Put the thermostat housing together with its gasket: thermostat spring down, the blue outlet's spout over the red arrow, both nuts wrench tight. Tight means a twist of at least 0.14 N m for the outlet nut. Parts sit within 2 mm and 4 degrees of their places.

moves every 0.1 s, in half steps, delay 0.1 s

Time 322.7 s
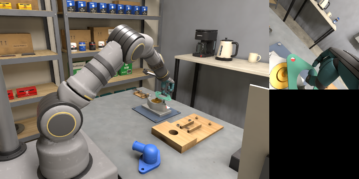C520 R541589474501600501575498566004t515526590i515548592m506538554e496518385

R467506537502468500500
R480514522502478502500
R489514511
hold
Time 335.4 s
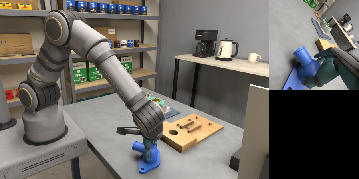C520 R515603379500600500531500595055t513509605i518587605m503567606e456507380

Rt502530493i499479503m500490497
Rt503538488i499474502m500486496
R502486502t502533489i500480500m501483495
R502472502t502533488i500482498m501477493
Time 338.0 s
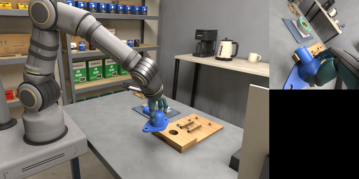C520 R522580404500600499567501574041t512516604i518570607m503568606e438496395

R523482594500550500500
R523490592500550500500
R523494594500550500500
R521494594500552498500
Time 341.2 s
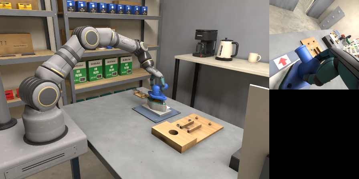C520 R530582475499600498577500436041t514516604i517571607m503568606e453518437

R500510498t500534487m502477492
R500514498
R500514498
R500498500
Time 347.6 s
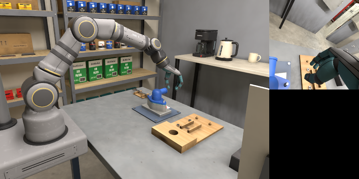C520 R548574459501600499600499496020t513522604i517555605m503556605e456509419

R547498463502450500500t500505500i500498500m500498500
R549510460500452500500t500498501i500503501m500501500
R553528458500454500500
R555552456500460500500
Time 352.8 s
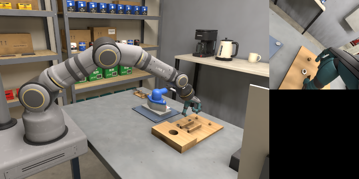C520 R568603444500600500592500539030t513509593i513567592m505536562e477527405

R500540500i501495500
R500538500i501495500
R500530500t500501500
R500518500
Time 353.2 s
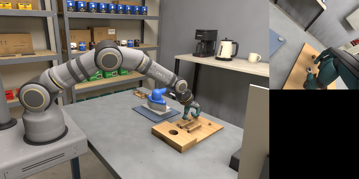C520 R568609444500600500592500539018t514517590i514559592m505536562e479529406

Rt500502500i500499500
Rt500504500
Rt500502499i500498499
Rt500501500i500498500
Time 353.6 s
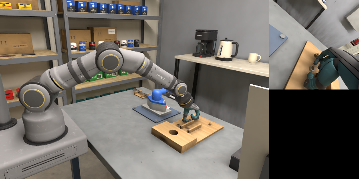C520 R568611444500600500592500539014t514520591i515557592m505536562e479530406

Rt500504500i500495500
hold
Rt501504500i501495500
Rt501503500i501495500
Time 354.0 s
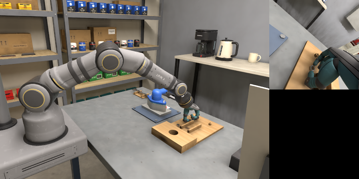C520 R568611444500600500592500539008t514523590i515553592m505536562e479530406

Rt501503500i501495500
Rt500503500i500495500
Rt500499500i500499500
Rt500501499i500498498m500500499
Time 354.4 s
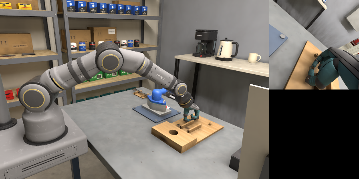C520 R568611444500600500592500539004t515526591i515548592m505536562e479530406

Rm500500497
Rt500504498i500496498
Rm500500497
R500496500t500503499m500500497
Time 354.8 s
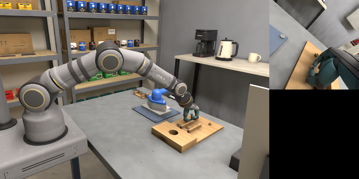C520 R568611444500600500592500539003t515526590i515548592m505536559e479530406

R500492500
R500484500m500500498
R500476500
R500470500
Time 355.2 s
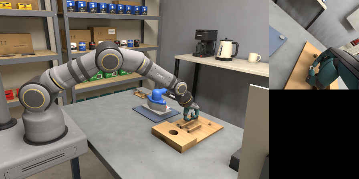C520 R568609445500600500592500539003t515526590i515547592m505536556e479529406

R500468500
R500474498
R500482498
hold
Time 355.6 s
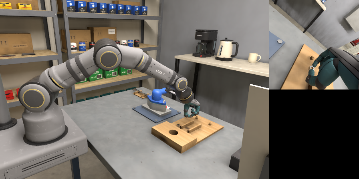C520 R568605444500600500592500539003t515526590i515547592m505536556e478527406

hold
hold
R484494495500496500500
R466488493500492500500
R440474499500486500500
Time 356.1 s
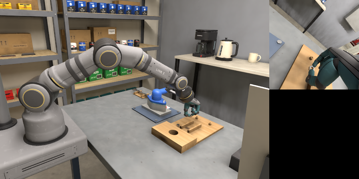C520 R567604444500600500592500540003t515526590i515547592m505536556e476525404

R419464514500480500500
R405452531500476500500
R400446549500474500500
R403444561500476502500
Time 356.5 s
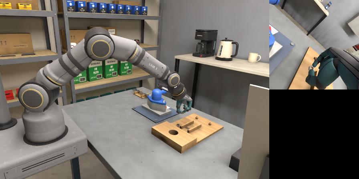C520 R555599446501600500587499549003t515526590i515547592m505536556e469515401

R410446569500478502500
R430452577500482502500
R452464579500486502500
R473488564
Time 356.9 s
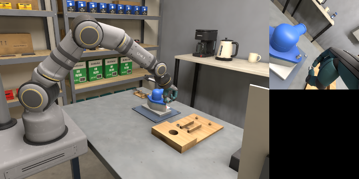C520 R541590457501600500581499559003t515526590i515547592m505536556e462508404

R489508539
R497516518
hold
hold
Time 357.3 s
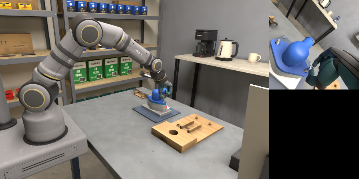C520 R539591464500600500579500561003t515526590i515547592m505536556e462509406

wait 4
R500502500
R502506498
R502508498
R502510498
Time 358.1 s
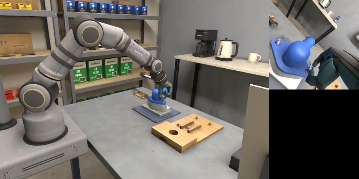C520 R539592464500600500579500561003t515526590i515547592m505536556e463510406

R500510500
R500510500
R500510500
R500508500
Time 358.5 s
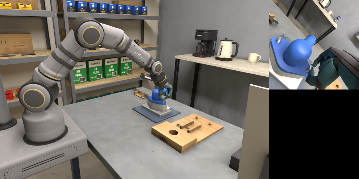C520 R539593464500600500579500561003t515526590i515547592m505536556e463510406

R500506500
hold
hold
R500500500
hold
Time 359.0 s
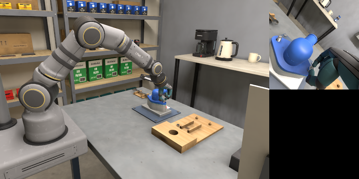C520 R539594464500600500579500561003t515526590i515547591m505536556e463510407

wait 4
Ri500498499
Rt500501500i500499500
Rt500499500i500501500
Rt500498500i500502500
Rt500497500i500503500
Rt500497500i500504500
Rt500496500i499507500m500500503
Rt500499500m500500505
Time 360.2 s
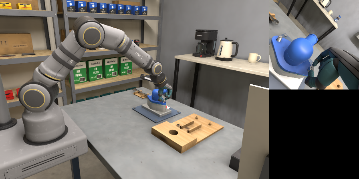C520 R539594464500600500579500561009t515522590i515552592m505536557e463510407

Rm500500505
hold
Rm500500502
R498504498500498500500
R496506498
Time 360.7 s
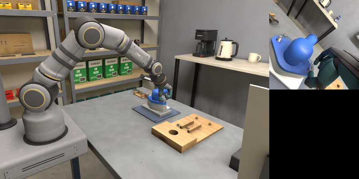C520 R539594464500600500579500561011t515522590i514556592m505536562e463510407

hold
hold
hold
Rt500501500i500499500
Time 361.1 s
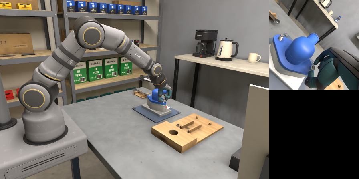C520 R539595464500600500579500562011t514522590i514556592m505536562e463510406

R500500500t500505500i500495500
hold
Ri501495500
Rt500502500i501495500
Ri501495500
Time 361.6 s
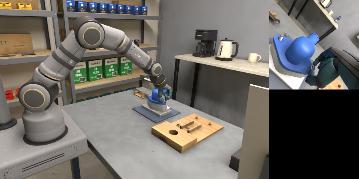C520 R539595464500600500579500562004t515527590i515551592m505536562e463510406

Rt500498500i500499500
Rt500500499i500498498m500500499
Rm500500497
Rt500503499i500496498
Rm500500497
Ri501496499m500500497
hold
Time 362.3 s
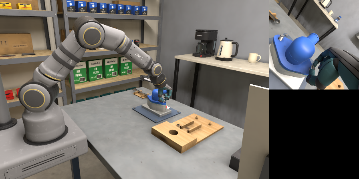C520 R539595464500600500579500562003t514527590i515549592m505536558e463510406

Rm500500498
Rm500501498
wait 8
Ri500498499m500500501
Rt500498500i500503500m500500502
Rt500497500i501505500
Rt497497500i503504500m500500502
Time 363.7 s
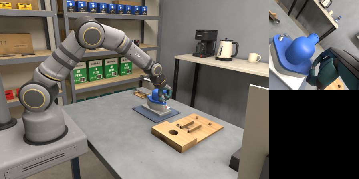C520 R539595464500600500579500562004t514527590i515550592m505537556e463510406

Rt493499500i506501500m500500502
Rt491501500i508497500m500500502
Rt492502500m500500502
Rt497504500i502495500
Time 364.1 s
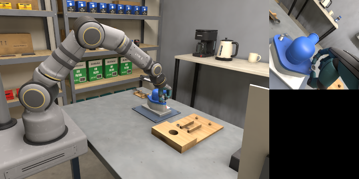C520 R539595464500600500579500562006t507525590i523552592m505537559e463510406

Rt502506499i499494499m500500501
Rt504507499i496493498m500500501
Rt505505499
hold
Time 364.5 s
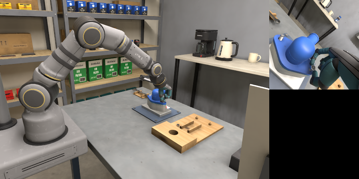C520 R539595464500600500579500562000t507530590i523547592m505537560e463510406

Rt505502499i497497498
Rt505502499i496497498
Rt506502499i496497498m500500501
Ri496497498
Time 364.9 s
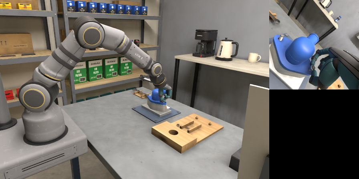C520 R539595464500600500579500562001t509529590i520548593m505537561e463510406

Rt505503498i496496498
Rt505503498
hold
Rt503499500i500500499
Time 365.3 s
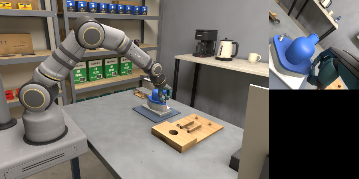C520 R539595464500600500579500562002t514528590i515549593m505537562e463510406

Rt502498500i500503500
Rt502496500i500505500
Rt499497500
Rt494499500i504501500
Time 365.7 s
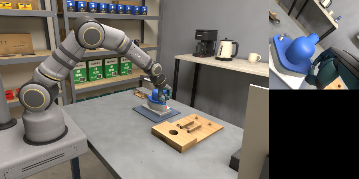C520 R539595464500600500579500562007t517525590i515553593m505537562e463510406

Rt490501500i509498499
Rt489502500i509496499
Rt493503500i505496500
Rt499505499i500495499
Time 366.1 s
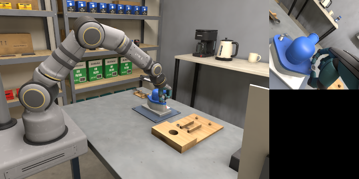C520 R539595464500600500579500562005t506526590i524551592m505537562e463510406

Rt503506499i497493499
R500500500t504506499i496493498
Rt504503500i497496499
Rt504503499i497497498
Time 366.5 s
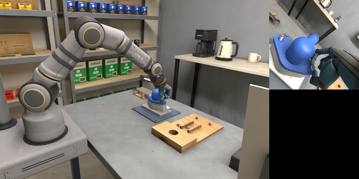C520 R539595464500600500579500562000t507530590i523547592m505537562e463510406

Rt505502499i497497498
Rt506502499i496497498
Rt506502499i496497498
Rt506503498i496497497
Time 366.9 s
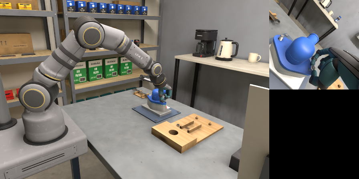C520 R539595464500600500579500562001t510529591i520549593m505537562e463510406

Rt506503498i497496497
Ri498496498
hold
Rt502498500i499501500
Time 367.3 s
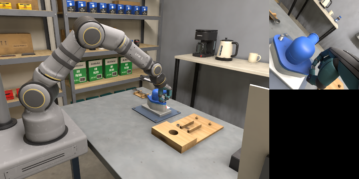C520 R539595464500600500579500562002t515528590i516550592m505537562e463510406

Rt502496500i499504500
Rt501496500
Rt496498500i503503499
Rt491500500i507500499
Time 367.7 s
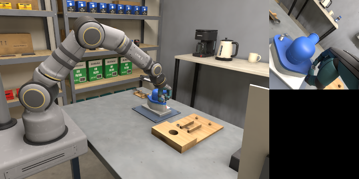C520 R538595464500600500579500562007t517525590i515553593m505537562e463510406

Rt489502500i510497500
Rt492503500i507496500
Rt497504500i502495500
Rt502505500i498494499
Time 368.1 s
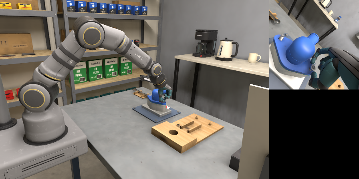C520 R539595464500600500579500562004t505527590i525550592m505537562e463510406

Rt504506499i496493498
Rt505504499
Ri497497499
hold
